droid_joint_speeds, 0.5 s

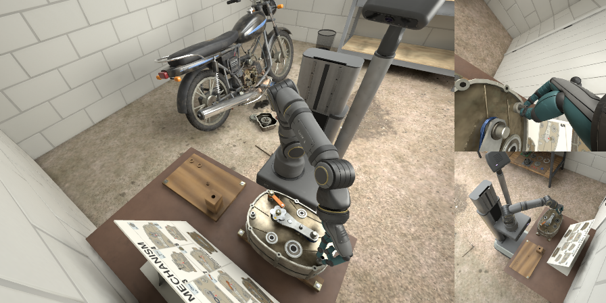R joints -127 -20 -80 100 -32 45 -15, 444 249 123, 32 -20 -93, 46 89 -3, 0, tips 13 31 105, 14 48 106, 5 38 53. Torso joints 352. Base. Camera 700 189 695, -52 -44 -73, -60 79 -6

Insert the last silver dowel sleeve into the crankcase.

[-0.02, 0.00, -0.03, 0.01, 0.00, -0.02, 0.00, 1.00, 0.000, 0.000, 0.000, 0.000, 0.000, 0.000, 0.000, 0.000, 0.000, 0.000, 0.000, 0.000, 0.000]
